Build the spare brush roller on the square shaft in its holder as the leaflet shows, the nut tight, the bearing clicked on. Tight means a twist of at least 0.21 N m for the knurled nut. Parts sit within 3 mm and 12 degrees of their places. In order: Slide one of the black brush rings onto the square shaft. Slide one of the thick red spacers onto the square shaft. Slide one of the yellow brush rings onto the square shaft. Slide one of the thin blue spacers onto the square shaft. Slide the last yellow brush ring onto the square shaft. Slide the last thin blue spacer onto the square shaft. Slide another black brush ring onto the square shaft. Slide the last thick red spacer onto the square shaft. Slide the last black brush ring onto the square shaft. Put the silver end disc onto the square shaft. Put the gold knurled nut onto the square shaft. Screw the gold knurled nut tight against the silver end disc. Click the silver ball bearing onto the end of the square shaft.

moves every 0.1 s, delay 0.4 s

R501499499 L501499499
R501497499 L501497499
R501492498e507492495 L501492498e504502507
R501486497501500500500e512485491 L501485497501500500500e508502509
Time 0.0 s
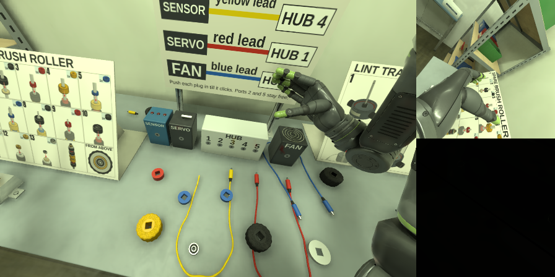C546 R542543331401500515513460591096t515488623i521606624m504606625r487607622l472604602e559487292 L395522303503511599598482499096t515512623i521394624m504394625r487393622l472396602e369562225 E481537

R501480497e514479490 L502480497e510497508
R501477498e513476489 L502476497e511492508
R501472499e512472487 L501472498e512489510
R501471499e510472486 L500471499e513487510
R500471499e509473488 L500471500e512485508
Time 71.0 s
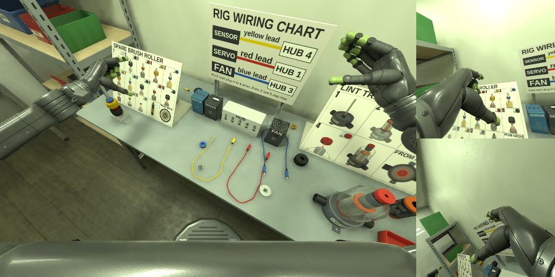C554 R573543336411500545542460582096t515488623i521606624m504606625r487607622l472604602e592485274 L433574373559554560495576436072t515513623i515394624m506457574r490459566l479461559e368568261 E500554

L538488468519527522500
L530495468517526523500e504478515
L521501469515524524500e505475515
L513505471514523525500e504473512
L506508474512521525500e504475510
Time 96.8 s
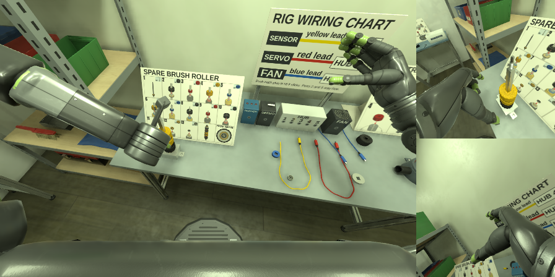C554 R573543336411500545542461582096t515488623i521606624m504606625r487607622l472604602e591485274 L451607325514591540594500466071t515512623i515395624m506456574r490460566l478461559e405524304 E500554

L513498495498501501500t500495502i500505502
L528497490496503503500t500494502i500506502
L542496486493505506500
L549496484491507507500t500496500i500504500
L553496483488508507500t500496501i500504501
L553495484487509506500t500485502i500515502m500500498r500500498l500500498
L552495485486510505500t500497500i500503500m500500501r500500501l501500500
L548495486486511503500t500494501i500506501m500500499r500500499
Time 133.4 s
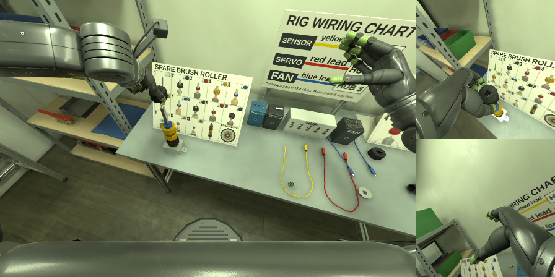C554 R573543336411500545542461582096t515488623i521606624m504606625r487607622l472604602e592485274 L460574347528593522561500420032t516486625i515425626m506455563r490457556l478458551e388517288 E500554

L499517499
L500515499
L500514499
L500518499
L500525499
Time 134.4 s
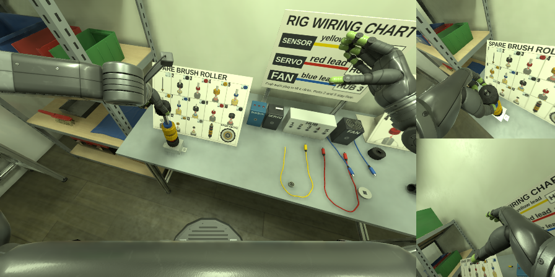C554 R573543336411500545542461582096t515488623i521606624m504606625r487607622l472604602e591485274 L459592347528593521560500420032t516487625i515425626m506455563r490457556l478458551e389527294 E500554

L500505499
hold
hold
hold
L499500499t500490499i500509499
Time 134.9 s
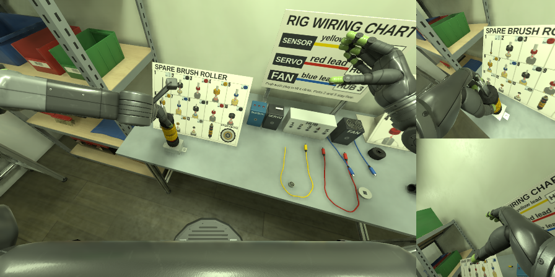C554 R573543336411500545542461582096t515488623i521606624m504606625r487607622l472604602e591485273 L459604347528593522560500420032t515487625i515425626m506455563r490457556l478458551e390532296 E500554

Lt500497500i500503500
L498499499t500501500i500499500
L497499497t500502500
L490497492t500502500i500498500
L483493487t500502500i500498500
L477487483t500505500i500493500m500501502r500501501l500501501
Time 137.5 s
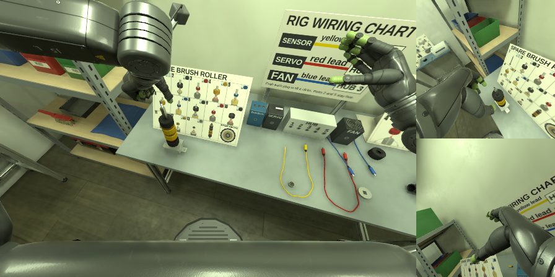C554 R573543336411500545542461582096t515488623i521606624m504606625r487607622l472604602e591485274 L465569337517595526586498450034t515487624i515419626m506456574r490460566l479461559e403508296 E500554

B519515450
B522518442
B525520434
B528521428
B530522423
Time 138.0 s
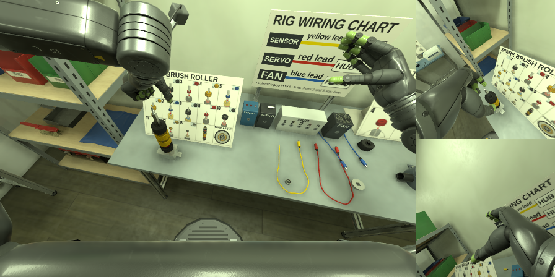C554 R573543337411500545542460582096t515488623i521606624m504606625r487607622l472604602e591485274 L464569337517595526586498450034t515487624i515419626m506456574r490460566l479461559e403508296 E500554

B532523418
B533524417
B534525415
B533525416
B532524417
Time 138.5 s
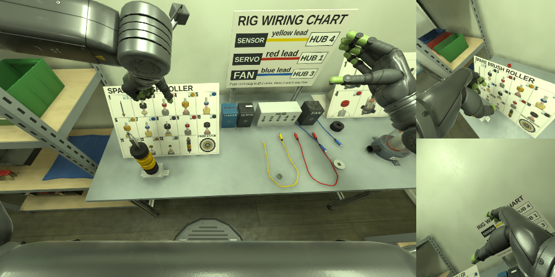C554 R573543336411500545542460582096t515488623i521606624m504606625r487607622l472604602e592485275 L465569337517595526586498450034t515487624i515419626m506456574r490460566l479461559e403508291 E500554

B531523419
B530522424
B527520430
B524518436
B521517443
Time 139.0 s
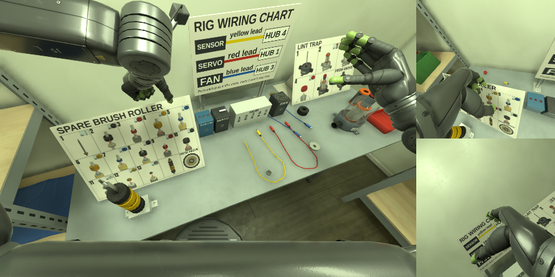C554 R573543336411500545542460582096t515488623i521606624m504606625r487607622l472604602e592485274 L465569337517595526586498450034t515487624i515419626m506456574r490460566l479461559e404508296 E500554

B518514453
B515512462
B511508472
B506505483
hold
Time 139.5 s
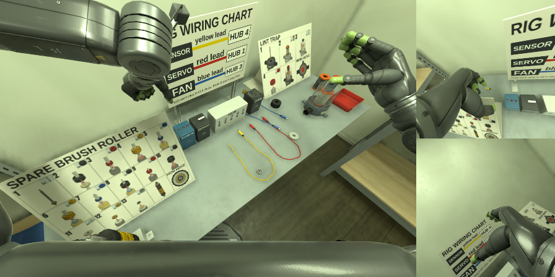C554 R573543336411500545542461582096t515488623i521606624m504606625r487607622l472604602e592485273 L465569337517595525586498450034t515487624i515419626m506456574r490460566l479461559e404508295 E500554

hold
hold
hold
hold
hold
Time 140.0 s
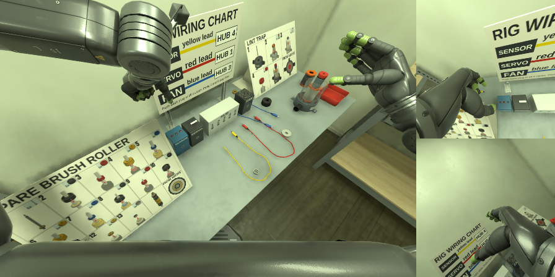C554 R573543336411500545542461582096t515488623i521606624m504606625r487607622l472604602e592485273 L465569337517595526586498450034t515487624i515419626m506456574r490460566l479461559e404508295 E500554

hold
hold
hold
L487500499500495499500
L474501501500491498500
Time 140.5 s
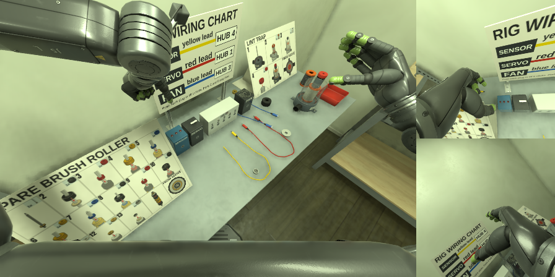C554 R573543336411500545542461582096t515488623i521606624m504606625r487607622l472604602e591485273 L465569337517595526586498450034t515487624i515419626m506456574r490460566l479461559e404508296 E500554

L463504502501487497500
L460505502501486498500
L460507502500485499500
L461509502500485499500
L462512502501485499500
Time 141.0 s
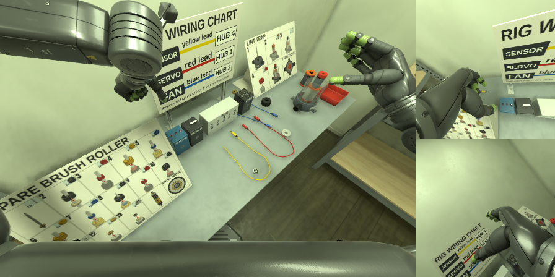C554 R573543336411500545542461582096t515488623i521606624m504606625r487607622l472604602e591485274 L456570338517595528591496459034t515487624i515419626m506456574r490460566l479461559e397511293 E500554

L463514502501486500500e483510489
L463517501501486500500e486510490
L464519499501485500500
L464522498501485500500
L465523497501485499500
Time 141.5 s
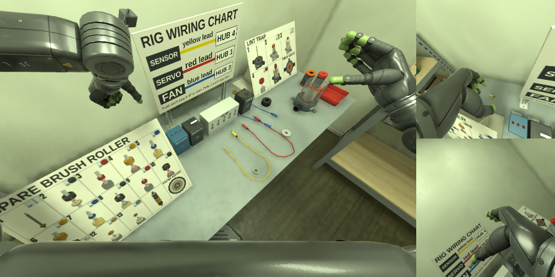C554 R573543336411500545542461582096t515488623i521606624m504606625r487607622l472604602e592485274 L436576339511594532599494484034t515487624i515419626m506456574r490460566l479461559e387517287 E500554

L467523496500486499500
L467524495500485498500
L468524494500485499500
L469524493501485499500
L471526492501486500500
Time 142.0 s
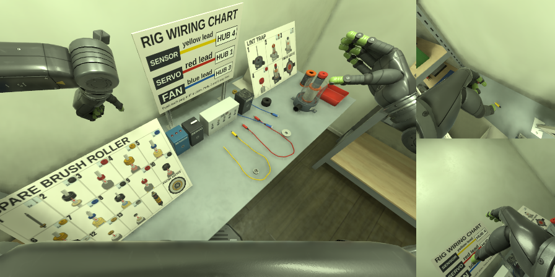C554 R573543336411500545542461582096t515488623i521606624m504606625r487607622l472604602e592485274 L418587339503594535599493509034t515487624i515419626m506456574r490460566l479461559e380524282 E500554

L471526491501486500500
L472527490500485501500e495509495
L473527490500485502500e496510497
L474527490501486503500e497511498
L475528489501486503500
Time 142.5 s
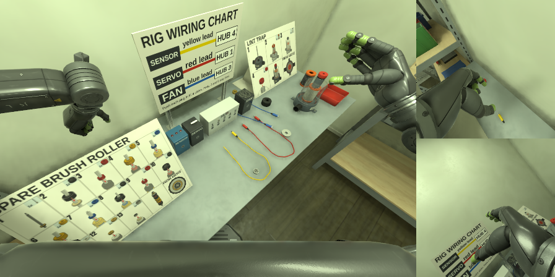C554 R573543336411500545542460582096t515488623i521606624m504606625r487607622l472604602e592485274 L402600335496593536593491535034t515487624i515419626m506456574r490460566l479461559e374533277 E500554

L476528489502486504500
L477528488502486504500
L478529488502486505500
L478530488502487505500e499519501
L479531488502487505500e499520502
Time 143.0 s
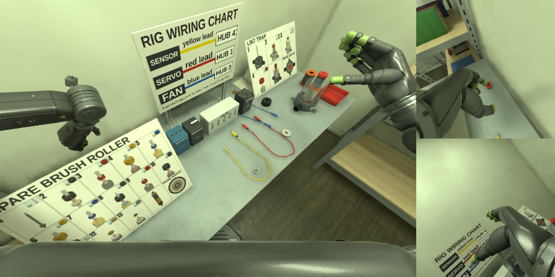C554 R573543336411500545542460582096t515488623i521606624m504606625r487607622l472604602e592485274 L388615330482592534582494557034t515487624i515419626m506456574r490460566l479461559e372538276 E500554

L479532488502487505500
L482532489503488505500
L484533490502489505500e503522504
L489528493502492504500e503521503
L493522495501495502500
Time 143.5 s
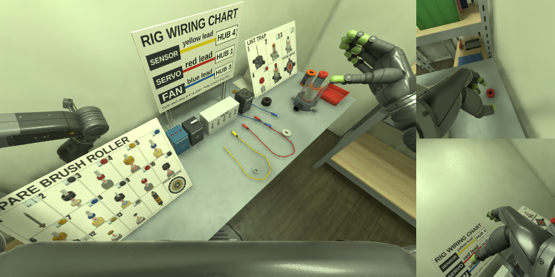C554 R573543336411500545542460582096t515488623i521606624m504606625r487607622l472604602e592485274 L376631324467589531566498575034t515487624i515419626m506456574r490460566l479461559e373547277 E500554

L498511497
hold
hold
hold
hold
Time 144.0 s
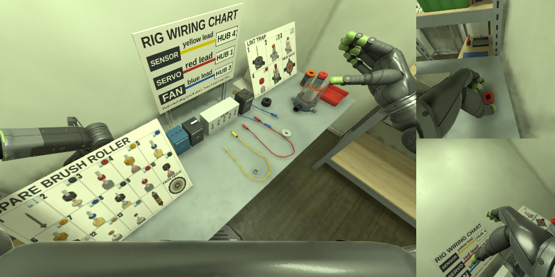C554 R573543336411500545542460582096t515488623i521606624m504606625r487607622l472604602e592485274 L371644321458586529556500583034t515487624i515419626m506456574r490460566l479461559e374556279 E500554

L500499500
L500502500
L500507500
L500510500
L500510500
L500507500
hold
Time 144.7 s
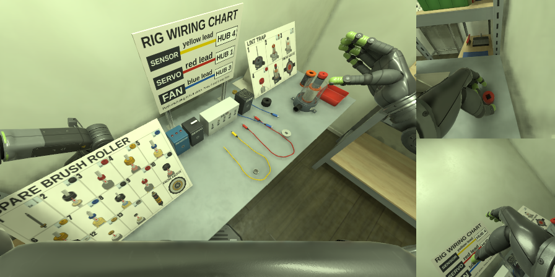C554 R573543336411500545542460582096t515488623i521606624m504606625r487607622l472604602e592485274 L371645321458586529556500583034t515487624i515419626m506456574r490460566l479461559e375556280 E500554

hold
hold
Lt500495500i500505500
hold
L501497499i500505500
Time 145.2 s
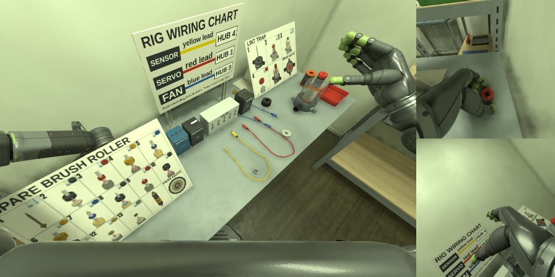C554 R573543336411500545542460582096t515488623i521606624m504606625r487607622l472604602e592485274 L370649321458586529556500583034t515487624i515419626m506456574r490460566l479461559e376558281 E500554

L501492499t500496500i500506500
L500486499t500496500i500506500
L500481500500500501500i500506500
L500478500t500496500i500506500
L500478499t500496500i500506500
L500482499t500496500i500507500
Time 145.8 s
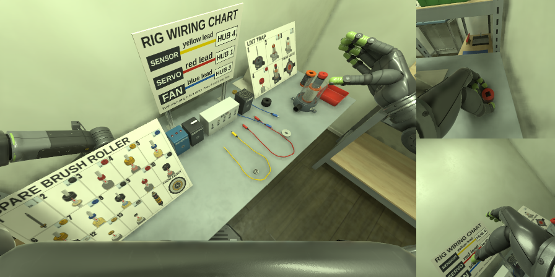C554 R573543336411500545542460582096t515488623i521606624m504606625r487607622l472604602e592485274 L371647321458586529557500582025t515481624i515426626m506456574r490460566l479461559e375557280 E500554

Lt499496500i500507500
Lt499496500i500507500
Lt500495500i501507500
Lt500495500i501507500
Lt500495500i501507500
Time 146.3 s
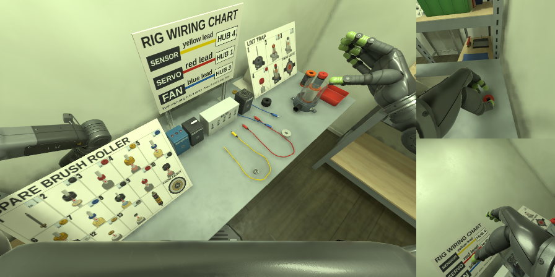C554 R573543336411500545542460582096t515488623i521606624m504606625r487607622l472604602e592485274 L370638321458586529557500582015t516476624i515436626m506456574r490460566l479461559e372553277 E500554

Lt500495500i501507499
L501498500t500495500
Lt500495500
Lt500495500
L501499499t500495500
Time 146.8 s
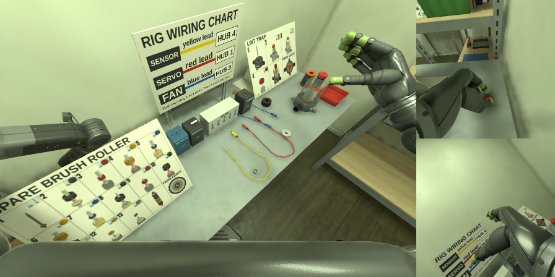C554 R573543336411500545542460582096t515488623i521606624m504606625r487607622l472604602e592485274 L370638321458586529557500582003t515469625i516445626m506456574r490460566l479461559e373553277 E500554

Lt500495500
L501500499t500500499i499495500
L500502499t500507500i498489500
L500505500t500513500i498484500
L500508500t500517500i499481500
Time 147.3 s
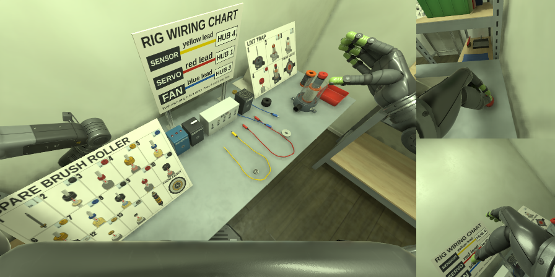C554 R573543336411500545542460582096t515488623i521606624m504606625r487607622l472604602e592485274 L371638321458586529557500582000t515462625i517449625m506456574r490460566l479461559e373553277 E500554

L501510500t500518500i500481500
L501510499t500514500i500486500
L501508499
L500506499
L500503500
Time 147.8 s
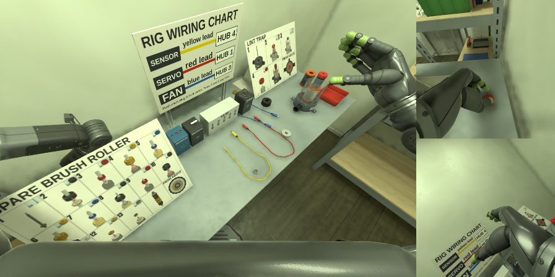C554 R573543336411500545542460582096t515488623i521606624m504606625r487607622l472604602e592485274 L371640321457586529556500583017t515475625i515431625m506456574r490460566l479461559e373555278 E500554

L500501499
hold
hold
hold
L500504500
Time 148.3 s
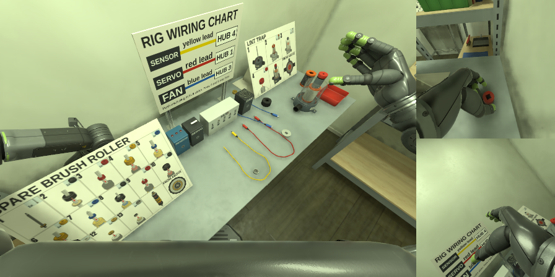C554 R573543336411500545542460582096t515488623i521606624m504606625r487607622l472604602e592485274 L371644321457586529556500583033t515486625i515420625m506456574r490460566l479461559e374556279 E500554

L500509500
L501510500
L501508500
hold
L500501499
hold
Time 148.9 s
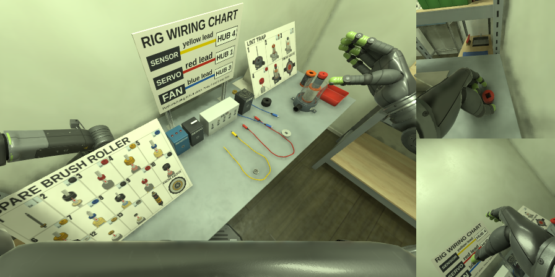C554 R573543336411500545542460582096t515488623i521606624m504606625r487607622l472604602e592485274 L371647321457586529557500582033t515486625i515420625m506456574r490460566l479461559e375558280 E500554

Lt500493500i500506500
Lt500488500i500511500
Lt500487500i500512500
Lt500488500i500512500
Lt500494500i500507500
Lt500497498i500505498m500500499
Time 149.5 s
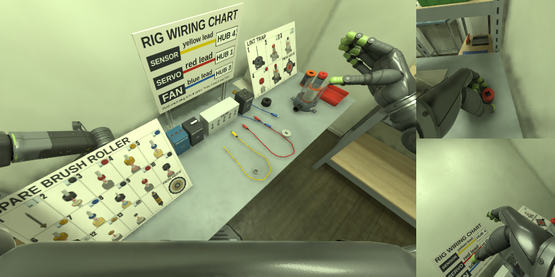C554 R573543336411500545542460582096t515488623i521606624m504606625r487607622l472604602e592485274 L371649321458586529557500582026t515481625i515425626m506456574r490460566l479461559e375558281 E500554

Lt501492497i502509497m500500497r500500497l500500497
Lt501489496i502510496l501500497
Li501509498m500500497
Lt501488498i501510498m500500497r500500497l501499498
Li501511498m500500497l500500498
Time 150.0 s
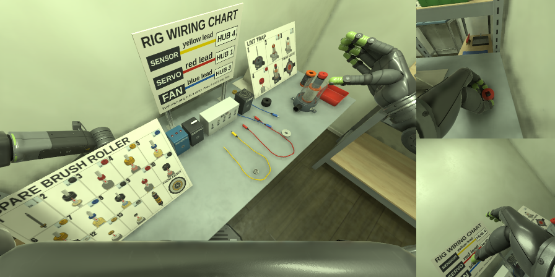C554 R573543336411500545542460582096t515488623i521606624m504606625r487607622l472604602e592485274 L371649321458586529557500583017t515476625i515432625m506456573r490460565l479461559e375558281 E500554

Lm500500497r500500497l500500498
Lm500500497r500500497l500500498
hold
Lm500500497r500499497l500499498
L500496500
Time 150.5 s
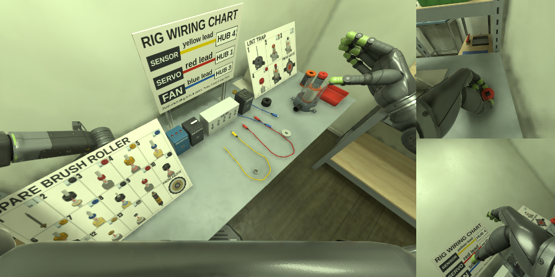C554 R573543336411500545542460582096t515488623i521606624m504606625r487607622l472604602e592485274 L371649321458586529557500583016t515475624i515432625m507456568r491460560l479460555e375558281 E500554

L500492500500500499500
L500486499m500499498r499499499l500499499e496490496
L500481499
L500478499
L500477499r500499499
L501482499
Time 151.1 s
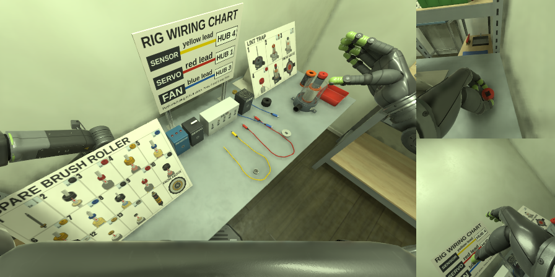C554 R573543336411500545542461582096t515488623i521606624m504606625r487607622l472604602e592485274 L371646321458586529556500583016t515475625i515432625m507456564r490459557l479459552e375556280 E500554

hold
hold
hold
L505488503500503499500
L510477507501507498500
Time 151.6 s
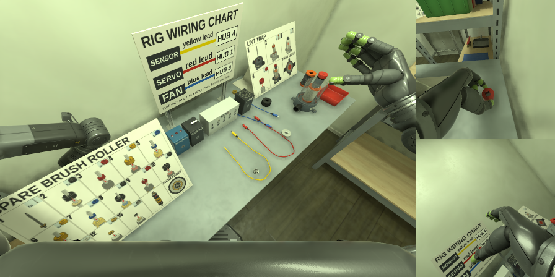C554 R573543336411500545542460582096t515488623i521606624m504606625r487607622l472604602e592485274 L371637321459586529557499582016t515475625i515432625m507455563r490458556l478458551e372552277 E500554

L516469511501511497500
L520466513501513496500
L521465515500514496500
L521466516501515496500
L521467516501515496500
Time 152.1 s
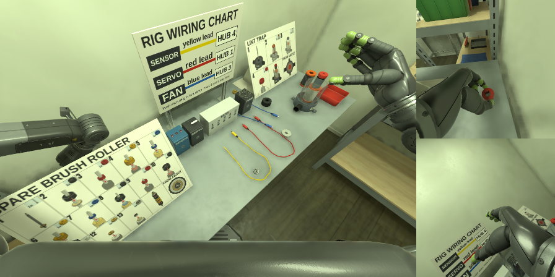C554 R573543336411500545542460582096t515488623i521606624m504606625r487607622l472604602e592485274 L375630324463587533564497577016t515474625i515432625m507455563r490458556l478458551e371549275 E500554

L520467516501515496500
L520466516501515496500e501486499
L519467515501514496500
L519466515502515497500
L519465514502515498500
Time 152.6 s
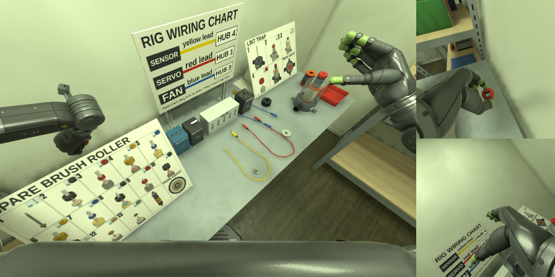C554 R573543336411500545542460582096t515488623i521606624m504606625r487607622l472604602e592485274 L385613332480589541581491558016t515474625i515432625m507455563r490458556l478458551e370544272 E500554

L517464513503515499500
L516464512503515500500
L516463512503515502500
L516462511504514503500
L513459510503514504500e502485498
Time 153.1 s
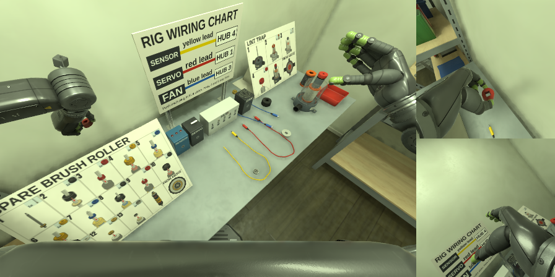C554 R573543336411500545542460582096t515488623i521606624m504606625r487607622l472604602e592485274 L395596340495588547593486535016t515474625i515432625m507455563r490458556l478458551e370538271 E500554

L508458510502513505500
L505462508501511505500
L502469506500509504500
L501481503
L500492501
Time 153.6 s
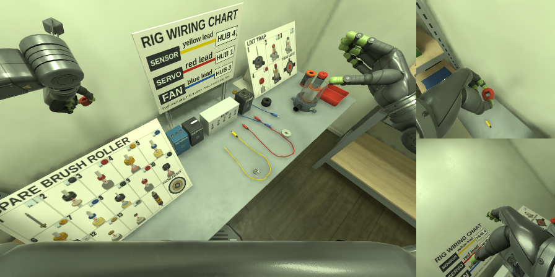C554 R573543336411500545542461582096t515488623i521606624m504606625r487607622l472604602e592485274 L402576346503586551599490510016t515474625i515432625m507455563r490458556l478458551e371531270 E500554

L500499500
hold
hold
L500499499500501500500
B500499501
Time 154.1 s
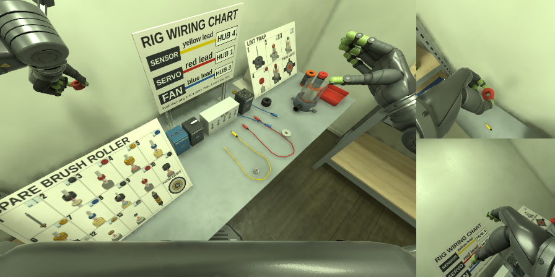C554 R573543336411500545542460582096t515488623i521606624m504606625r487607622l472604602e592485274 L403567348504586551600494502016t515474625i515432625m507455563r490458556l478458551e371529269 E500554

B500495504
B500489509
B499483514
B499478519
B499472523
B500466528
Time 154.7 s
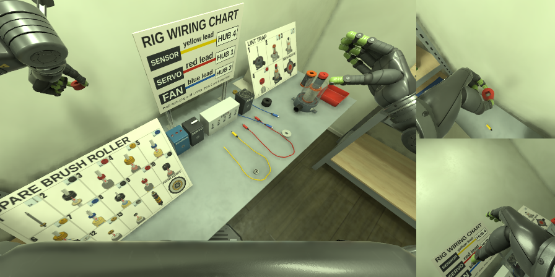C554 R573543336411501545541460582096t515488623i521606624m504606625r487607622l472604602e593485274 L403568348505586551600494501016t515474625i515432625m507455563r490458556l478458551e372529269 E500554

B500461532
B500457536
B500452540
B500448544
L502499500 B500444547
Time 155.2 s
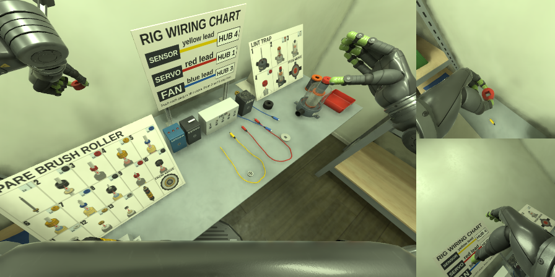C554 R573543336411500545542460582096t515488623i521606624m504606625r487607622l472604602e593485274 L403567348505586551600494501016t515474625i515432625m507455563r490458556l478458551e371529270 E500554

B500440550
B501436553
B501434555
B501433556
B501430558
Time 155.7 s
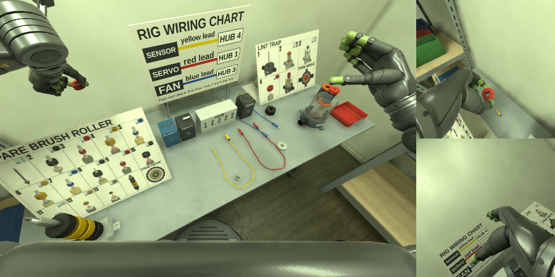C554 R573543337411500545542460582096t515488623i521606624m504606625r487607622l472604602e593485274 L403568348505586551600494501016t515474625i515432625m507455563r490458556l478458551e372529270 E500554

B501429559
B501428560
B501428561
B502428561
B502429559
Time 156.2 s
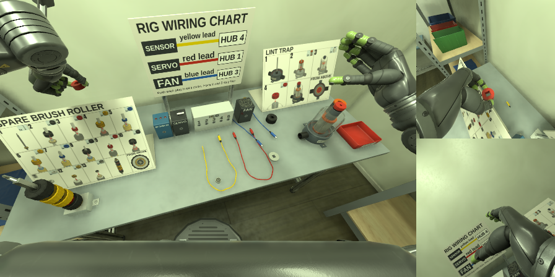C554 R573543337411500545542460582096t515488623i521606624m504606625r487607622l472604602e592485274 L403568348505586551600494501016t515474625i515432625m507455563r490458556l478458551e371529270 E500554

B501429559
B501431557
B501433556
Lt500489497r500499500l500500499 B501436554
B500439552
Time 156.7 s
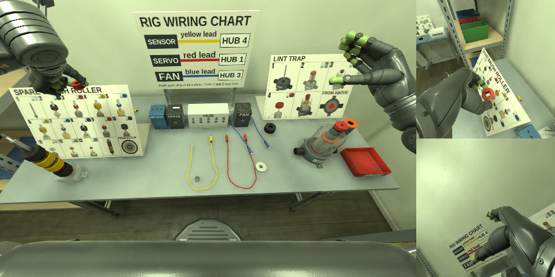C554 R573543337411500545542460582096t515488623i521606624m504606625r487607622l472604602e592485274 L403567348505586551600494501016t515474625i515432625m507455563r490458556l478458551e370529269 E500554

B500443548
B500445545
B500450541
B500454538
B500460534
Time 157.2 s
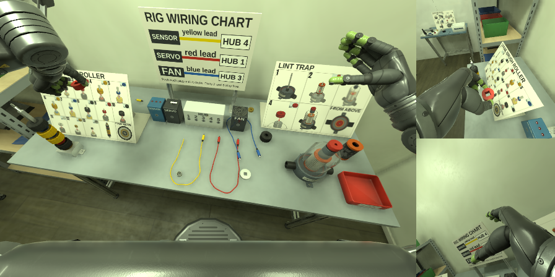C554 R573543337411500545542460582096t515488623i521606624m504606625r487607622l472604602e591485274 L403567348505586551600494501016t515474624i515432625m507455563r490457556l478458551e370529269 E500554

B500464530
B500470526
B499475521
B499481516
B499486511
